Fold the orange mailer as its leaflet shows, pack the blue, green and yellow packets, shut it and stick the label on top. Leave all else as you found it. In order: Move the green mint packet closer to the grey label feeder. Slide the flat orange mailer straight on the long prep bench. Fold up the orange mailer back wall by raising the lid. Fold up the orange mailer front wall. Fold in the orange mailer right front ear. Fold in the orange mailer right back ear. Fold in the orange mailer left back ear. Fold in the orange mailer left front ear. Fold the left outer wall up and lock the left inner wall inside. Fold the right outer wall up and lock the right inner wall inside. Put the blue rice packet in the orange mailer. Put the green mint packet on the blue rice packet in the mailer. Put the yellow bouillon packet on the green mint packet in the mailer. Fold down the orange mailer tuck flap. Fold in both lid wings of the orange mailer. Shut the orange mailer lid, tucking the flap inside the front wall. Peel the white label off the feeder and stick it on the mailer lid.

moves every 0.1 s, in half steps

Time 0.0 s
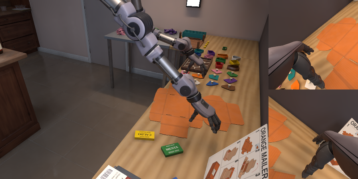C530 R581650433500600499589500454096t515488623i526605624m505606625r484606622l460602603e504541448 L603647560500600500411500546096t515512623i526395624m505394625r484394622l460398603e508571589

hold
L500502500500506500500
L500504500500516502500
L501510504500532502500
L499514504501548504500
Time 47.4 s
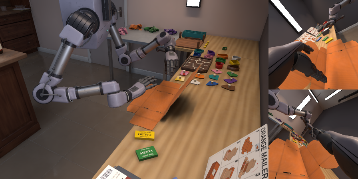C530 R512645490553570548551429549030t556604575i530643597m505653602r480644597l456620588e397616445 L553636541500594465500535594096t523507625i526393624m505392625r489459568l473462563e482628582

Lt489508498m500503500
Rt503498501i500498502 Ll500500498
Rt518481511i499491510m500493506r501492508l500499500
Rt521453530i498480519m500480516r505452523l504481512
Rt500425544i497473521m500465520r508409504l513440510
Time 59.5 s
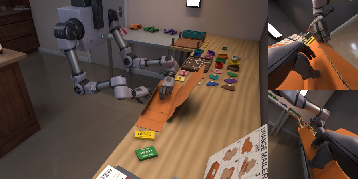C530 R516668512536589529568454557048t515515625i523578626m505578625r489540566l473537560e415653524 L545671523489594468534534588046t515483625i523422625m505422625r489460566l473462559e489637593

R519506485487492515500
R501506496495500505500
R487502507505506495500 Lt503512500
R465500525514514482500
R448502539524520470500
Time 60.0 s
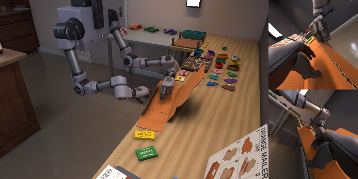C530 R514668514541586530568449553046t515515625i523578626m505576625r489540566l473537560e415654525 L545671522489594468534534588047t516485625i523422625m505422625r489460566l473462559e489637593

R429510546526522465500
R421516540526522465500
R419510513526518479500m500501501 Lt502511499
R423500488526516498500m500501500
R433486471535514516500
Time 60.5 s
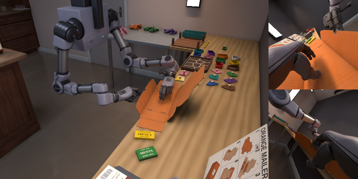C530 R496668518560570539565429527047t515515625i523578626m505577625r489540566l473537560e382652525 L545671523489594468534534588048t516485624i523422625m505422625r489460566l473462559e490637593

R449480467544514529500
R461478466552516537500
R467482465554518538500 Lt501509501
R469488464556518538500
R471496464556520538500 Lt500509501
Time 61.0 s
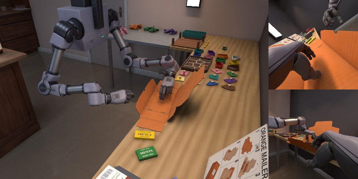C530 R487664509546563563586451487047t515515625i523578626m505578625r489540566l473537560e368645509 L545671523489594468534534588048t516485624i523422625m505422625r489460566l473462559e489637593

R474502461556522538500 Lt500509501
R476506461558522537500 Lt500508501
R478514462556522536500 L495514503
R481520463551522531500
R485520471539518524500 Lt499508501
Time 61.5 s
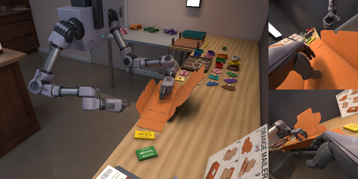C530 R482666500543542580589492456047t515515625i523578626m505578625r489540566l473537560e362637497 L545671523489594469534533588047t516485624i523422625m505422625r489460566l473462559e489637593

R489516482524512515500
R494510491512506507500 Lt499508501
hold
Lt499508500
Lt498508500
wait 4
R496500501 Lt498507500
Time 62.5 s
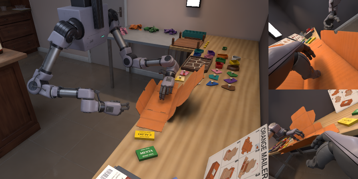C530 R481667498545537581588500452047t515515625i523578626m505578625r489540566l473537560e361636496 L545671523488594469534533588047t515484625i523422625m505422625r489460566l473462559e489637593

hold
hold
Lt498507500
R503502495500498500500
R509502486500494500500
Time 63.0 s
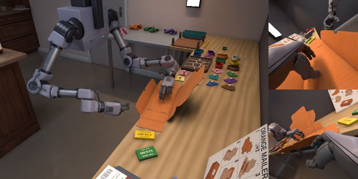C530 R481667498544537582588500453047t515515625i523578626m505578625r489540566l473537560e361636495 L545671523488594469534533588047t515484624i523422625m505422625r489460566l473462559e489637593

R523500474500490500500
R539498466500486500500 Lt499507500
R556500468500488500500
R566500476
R569502487
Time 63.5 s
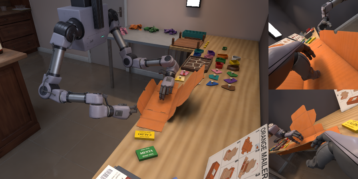C530 R494667491537537585592500461047t515515625i523578626m505578625r489540566l473537560e377642492 L545671523489594469534533588047t515485624i523422625m505422625r489460566l473462559e489637593

R569502496
R567498504 Lt499506500
R562496518
R552496535 Lt500506501
R541498550i500502500 Lt500505501
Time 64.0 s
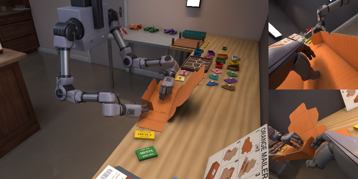C530 R509666495537537585592500460046t515515625i523576625m505578625r489540566l473537560e396649501 L545671523489594469534533588047t515485624i523422625m505422625r489460566l473462559e489637593

R527500551
R514500540 Lt500505501
R506500523i500502500 Lt500505501
Lt500505501
hold
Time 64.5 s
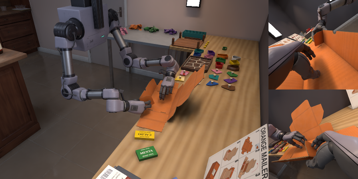C530 R513666502537537585592500460048t515515625i523579625m505578625r489540566l473537560e400652510 L545671523489594469534533588047t515484624i523422625m505422625r489460566l473462559e489637593

Ri500500499
hold
Ri500499500
hold
Rt500502500m500499501
R497502505t500506500i500496500m500495500 Lt501505500
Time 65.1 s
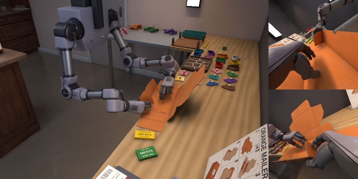C530 R513666502537537585592500460047t515516625i523578625m505577626r489540566l473537560e400652510 L545671523489594469534533588047t515484624i523422625m505422625r489460566l473462559e489637593

R498502507t500509500i499492500m500492500
R498502511500498502500t500511500i499490500m500489500
R501500512t500499500i499489500m500501500 Lt500504501
R501500514i499489500m500503499
R502500516i499489500
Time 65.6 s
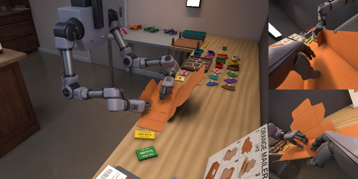C530 R513666504536538585592500461034t514520625i522563625m505574625r489540566l473537560e401653512 L545671523489594469534533588047t515484624i523422625m505422625r489460566l473462559e489637593

R500502516500500500500t501507499i500501499m500495499
R499500515t501512498i500502499m500492499r500500498l500500498
R497500515t501512498r500500497 Lt501504500
R499500515i500497499m500496499l500500497
R497502515t501506499i500498500m500495499r500500497
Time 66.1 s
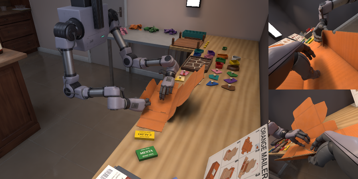C530 R514666508536538585592500461021t515529623i522562624m505567624r489540563l473538557e402654516 L545671523489594469534533588047t515484624i523422625m505422625r489460566l473462559e489637593

R497502513t501505500i500498500m500494499r500500497l500500498
R497500511t501506499i500498500m500494499l500500498 Lt501504501
R498500509t500507499i500496499m500494499r500500497l500500498
Rt501508498i500496499m500494499l500500498
Rt501508498i500496499r500501497l500501498
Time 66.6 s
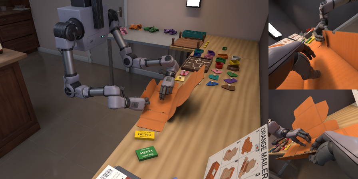C530 R513666509536538585592500461010t515534623i521558624m505561624r488541559l473538554e402654518 L545671523489594469534533588047t515484624i523422625m505422625r489460566l473462559e489637593

Rt501508498m500495499l500501498
Ri500498500m500495498r500501498l500501498
Ri500498500m500494498r500501498 Lt500503501
Rt501507498m500493497l500501499
R497502503t501508498i500497499r500501499l500501499 L492514502499502502500
R495502505500502500500m500492497
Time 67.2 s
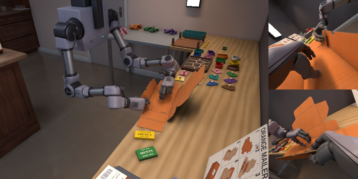C530 R513666509537538585592500461008t514536623i521556623m505561624r488543556l472539551e402654518 L545671523488594469535533588046t515484625i523422625m505422625r489460566l473462559e490637593

R490502511500506500500l500501499 L490514502499506502500
R486502518500508502500 L487514505499508502500t500504500
R483504523502510501500 L483514506497512503500
R481504523502512500500t502508498 L483514506497512503500
R481504523500512500500 L483514506499512502500
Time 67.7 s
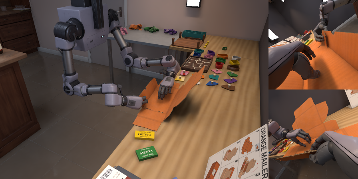C530 R511666513544537582588499453008t514535623i521555623m505561624r488543556l472540551e398654526 L543671524486594470542533585047t515484624i523422625m505422625r489460566l473462559e491636593

R481502523500512502500 L485514506499512502500
R484502520500510502500 L485514506499510502500
R487502515500508502500 L489514505499508502500
R492502510
L492514502
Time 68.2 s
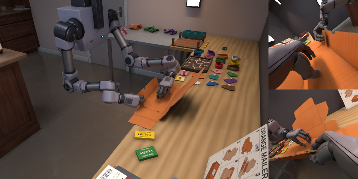C530 R508666516549538578585500447008t514536623i521555623m505561624r488543556l472540551e394654535 L542671525484594471547533582046t515484624i523422625m505422625r489460566l473462559e492635592

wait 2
R498504500t501504499m500495498
R500504498t500501500i500499500m500499500
R501502494t500499500i500501500m500501500
R502502489 L492512502t500505500
R502502481t500500499i500502500m500502500
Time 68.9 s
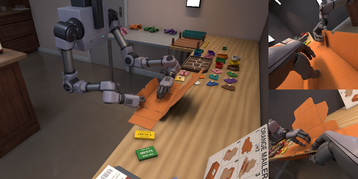C530 R509666515549538579585500447012t514532624i521556623m505562624r488543556l472540551e395654533 L542672525484594471547533582046t515483624i523422625m505422625r489460566l473462559e492635592

R500500473t500500499i500502500m500502500
R492500459t500498499i500505500m500505500
R483500446t501493500i501512501m500508501r500498504l500498504 Lt501505501
R477500438t502488500i502519501m500511501r500499505l500499504 Lt502506501
R479500429t503485500i502517501m500512500r500499505l500499505
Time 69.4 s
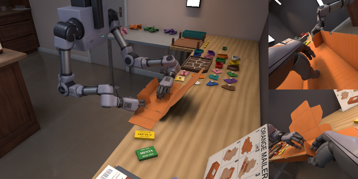C530 R507666504549538579585500447032t514523624i522569624m505571625r488541559l473539554e390653519 L542672525484594471547533582046t514483624i523422625m505422625r489460566l473462559e492635592

R489502418t502487500i501509501m500507500r500499506l500499505
R503500409t500496500
R517500401t499502500r500499504l500499503
R529500396500502500500i500499500
R545500407500504500500t500502501
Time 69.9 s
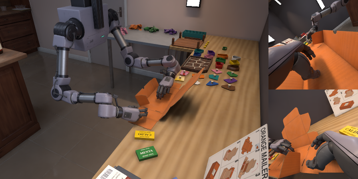C530 R509666481549538579585500447048t515515624i523578625m505578625r489540565l473538559e392647496 L542672525484594471547533582046t515484624i523422625m505422625r489460566l473462559e492635592

R563498421500508500500
R583498435500512500500 L495512503499502502500t501505501
R592498445500514500500
R597496452500516500500
R599496451498516500500
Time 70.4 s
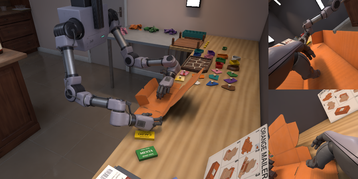C530 R530665463556536574580500440047t515516625i523578625m505578625r489540566l473538559e417643490 L542672525484594471548533581045t516483624i523422625m505422625r489460566l473462559e492635592

R593500461498516500500
R588502473499512502500 Lt500507501
R578508500499508502500
R561510524
R529514542498498500500 L492514502
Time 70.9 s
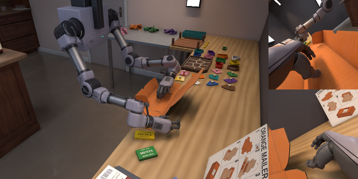C530 R552666459562537569575500434047t515516625i523578625m505578625r489540566l473538559e439636491 L542671525484594471548533581046t516483625i523422625m505422625r489460566l473462559e492635592

R502510549500492500500
R472506546500488500500 Lt499507500
R454504546500486500500 Lt499508500
R444504549500484502500
R449502551500484500500
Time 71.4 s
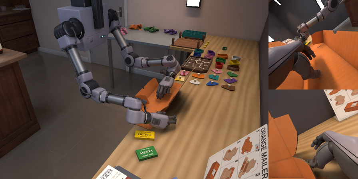C530 R545667471554538575581500441046t515516625i523578625m505578625r489540566l473538559e433642496 L542671525484594471548533581046t515484624i523422625m505422625r489460566l473462559e492635592

R466498554500488500500
R480498560500490500500t499499499
R499498564 Lt499507500
R513500561t500497500
R518500547t500496500 Lt499507501
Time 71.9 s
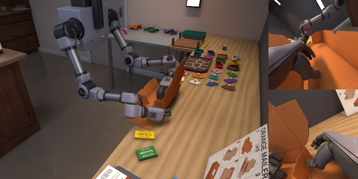C530 R542666485549538579585500447045t514517624i523578625m505578625r489540566l473538559e428647505 L541672525484594471548533581047t515484624i523422625m505422625r489460566l473462559e492635592

R514500532
Rt501498500 Lt499507501
hold
R498502500t501499501
Rt500500501
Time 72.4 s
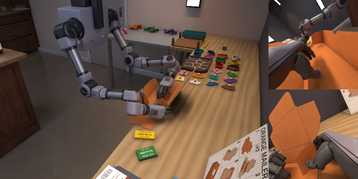C530 R544666489549538579585500447049t515514624i523578625m505578625r489540566l473538559e430647508 L541671525484594471548533581046t515484624i523422625m505422625r489460566l473462559e492635592

Rt500502500i500498500m500499500
R500500502t500506500i500495500m500495500
R501500504t500509500i499492500m500492500
R504502507t500511500i500496500m500490500
R505502511t500512500i500501500m500489500
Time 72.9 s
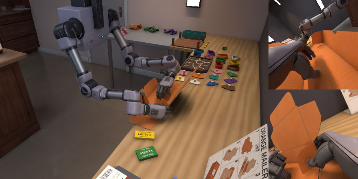C530 R544666490549538579585500447036t515521625i523573626m505570625r489540566l473538559e430647509 L541671525484594471548533581046t515484624i523422625m505422625r489460566l473462559e492635592

R505502513t500502500m500489500
R507500513t500500499i500497500m500497500
R507500513t501504498i499494499m500499498r500500499l500500499 Lt499508500
R507500513t502510498i499493499m500500498r500500497l500500498
R507502513l500500497
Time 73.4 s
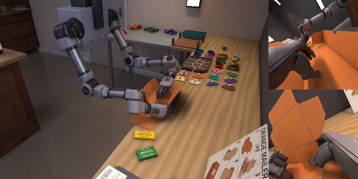C530 R546666493549538579585500447025t515527623i523570625m505564624r489540565l473538558e432647511 L541672525484594471548533581046t515484624i523422625m505422625r489460566l473462559e492635592

R509500512t501508498i500496499m500497499r500500497
R511500512t500507498i500495499m500497499r500500497l500500498
R511500510t500501500i500498500m500499500l500500498 Lt499507501
R506500509r500501498l500501498
R503500505t500501500i500499500m500499500 Lt500506501
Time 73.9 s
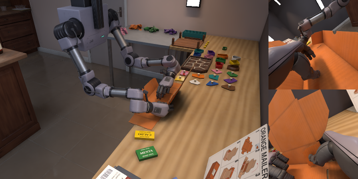C530 R549666495549537579585500447015t516533623i522565624m505562624r489540560l473538555e434646513 L541671525484594471548533581047t515484624i523422625m505422625r489460566l473462559e492635592

Rt500504500i500498500m500498500r500501499l500501499
Rt500506499i500497500m500497500r500501499l500501499
Rt501507499i500497500m500497500r500501498
Rt501507498i500496499m500496499l500501498
Rt501507498i500495499m500495499r500501498
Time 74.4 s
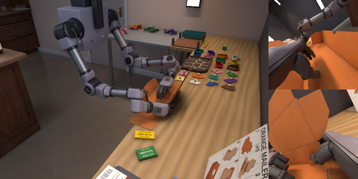C530 R549666495549537579585500447007t516538622i522562624m505557623r488542558l472540552e435646513 L542671525484594471548533581047t514484624i523422625m505422625r489460566l473462559e492635592

Rt500505498i500496499m500497499 Lt501506501
R497500503t500501500i500499500m500500499r500500501l500500501
R494502501500498500500t500499500i500501500m500502500
R490502500t500499500i500502500m500502500
R483502496t500498500i500502500m500502500
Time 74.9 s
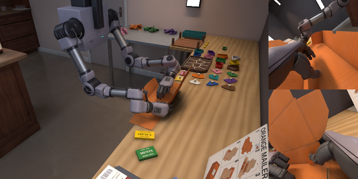C530 R548666495549537579585500448010t516537622i522564625m505559624r488542558l472540553e434646512 L542671525484594471548533581046t515484625i523422625m505422625r489460566l473462559e492635592

R476502487498498500500i500502500m500502500 L494512501499498502500
R469502475t500497500i500503500m500503500 L494508501499496502500
R465502459t500491501i501507500m500509500r500499502l500499502 L500494500499492502500
R459502448t500484501i501512500m500514500r500498504l500499504 L506476499499486502500
R454498447t500481501i501513500m500516500r500499505l500498505 L515450501498482500500
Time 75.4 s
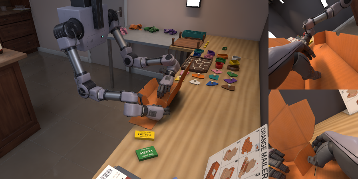C530 R540666486548538579586500448035t516524624i523575625m505573624r489541561l473539556e428647506 L542668525485594470541534585052t515489625i523422625m505422625r489460566l473462559e491636593

R452492454498498499500t499488501i501508500m500509501r500499505 L522428505498482500500t500497499
R456476478490490494500t499495501i500502501m500502501l500499502 L525418519499484506500t500495499
R466454502481480490500i500499501r500499502l500500501 L526418531499484513500
R484432527469466483500t500501500i500497500l500500501 L535436543496474526500
R500420543459458477500 L541458552493464539500
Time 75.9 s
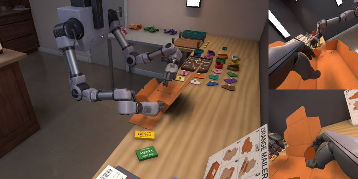C530 R531656485538547579592485465047t515516625i523578625m505578625r489540566l473538559e420646498 L549650531480591465520539590048t515485624i523422625m505422625r489460566l473462559e495636598

R510426551455454476500 L547482559491456547500
R513434554453450474500 L548496562490452552500
R511450555453450474500 L548506561490452552500
R509458553453450474500 L547512559490450554500
R509472555453452474500 L547518559490450552500
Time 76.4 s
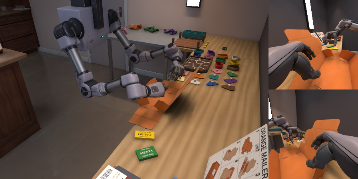C530 R533643498520572566590459517046t515516624i523577625m505577625r489540566l473538559e434642499 L561649546461574445463542583047t515485624i523422625m505422625r489460566l473462559e499640620

R509482555453452474500 L546524561490450552500
R507496556453452474500 L544530561490450552500
R507508556453452476500 L544534561490450554500
R507524554453454476500 L543538560490452552500
R506540552458458477500 L544544555491452549500
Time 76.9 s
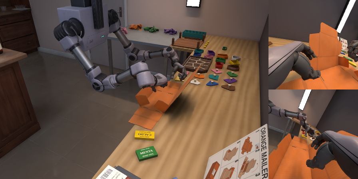C530 R535646511517591539562460567046t515516624i523577625m505577625r489540566l473538559e448639511 L573656560461549422418520553047t515485624i523422625m505422625r489460566l473462559e496642638

R506562544469468483500 L547544542492454545500
R506578534479478491500 L555542524493460539500
R507586521489490497500 L568530492495468524500
R508586515 L584518463498476511500
R506574509 L581508441500482502500
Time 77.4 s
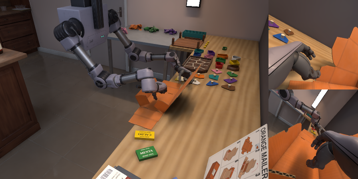C530 R536666518518594529550466580046t515516624i523577625m505577625r489540566l473538559e450639522 L590663560475537410404500526047t515485624i523422625m505422625r489460566l473462559e498641635

R503558505 L566508433502488500500
R503538503 L536510429
R500524500 L512514431
R498514500 L498514447
L496508468
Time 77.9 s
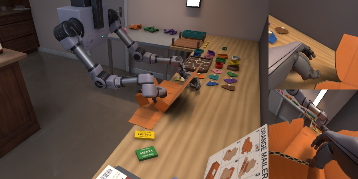C530 R537672518518594528550467580043t517519624i523577625m505577625r489540566l473538559e449640522 L596666545479537410403500523047t515485624i523422625m505422625r489460566l473462559e506635618

Rt498496501 L497504488
Rt498495501
Rt498495501
Rt497494501
hold
Rt497493501
hold
Rt496492500
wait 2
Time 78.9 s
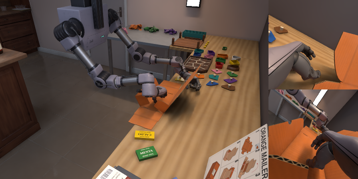C530 R537672518518594528550467580045t516518624i523577625m505577625r489540566l473538559e449640522 L596666544479538410403500523047t515485624i523422625m505422625r489460566l473462559e506635617

Rt496492501 L497500503500502500500
Rt496492501 L490502502500504500500
Rt496491501 L475504508500506500500
R499512502 L462502511500510500500
L447502517500512500500
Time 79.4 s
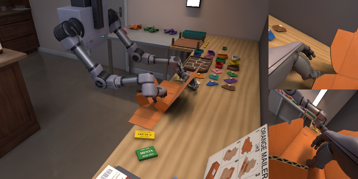C530 R537671518518594528551467580045t516517624i523577625m505577625r489540566l473538559e449640522 L591667545474538411404500528047t516484624i523422625m505422625r489460566l473462559e503637619

R499510502t495490500 L440500516500514500500
L435502514500516500500t499500500
L437500505498516500500
L440498490498512500500
L447498476500508500500
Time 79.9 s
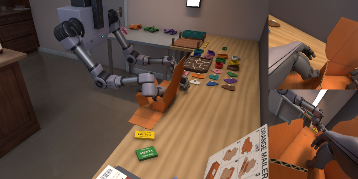C530 R537671519518594528551467580047t515515624i523577625m505577625r489540566l473538559e449640523 L575666546465538414408500538045t514482624i523422625m505422625r489460566l473462559e493644625

L455498459500504500500
R498512499 L464500455t501503501
L477500462
L486500475t501503500
hold
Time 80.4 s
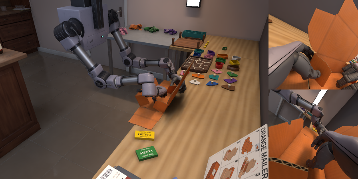C530 R537671518518594528551467580046t515516624i523577625m505577625r489540566l473538559e449640523 L568666538463538415408500540048t515485625i523422625m505422625r489460566l473462559e487646619

L497500497
hold
Lt500499500
hold
hold
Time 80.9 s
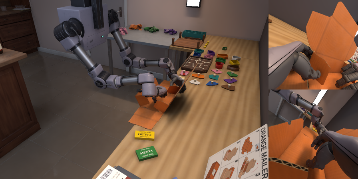C530 R537671518518594528551467580046t515516624i523577625m505577625r489540566l473538559e449640523 L568666538463538415408500540048t515485624i523422625m505422625r489460566l473462559e487646618

L500500498
L499500496t500499500
hold
Lt500499500
hold
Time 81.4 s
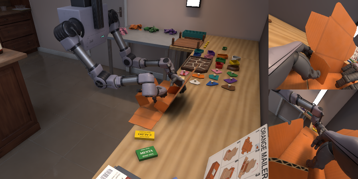C530 R537671518518594528551467580046t515516624i523577625m505577625r489540566l473538559e449640523 L568666537463538415408500540047t515485624i523422625m505422625r489460566l473462559e487646618

Lt500499500
Lt500497500i500503500m500503500
Rt495490501 L499502496t500493500i499507500m500507500
L499502494t500490500i499510500m500510500
L496500491t500489500i500499500m500511500
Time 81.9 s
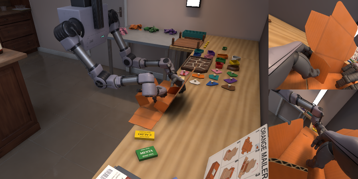C530 R537671518518594528551467580046t515516625i523577625m505577625r489540566l473538559e449640523 L568666537463538415408500540034t515478624i523428626m505430625r489460566l473462559e487646618

Rt495490500 L495500487t500489500m500511500
L494500485t500503500m500511500
L494500485t501499499i500505500m500501499
Rt495490499 L493500487t501494498i499509499m500501497r500500498l500500498
Rt494490499 L494500485t502484496i499511498m500501497r500500497
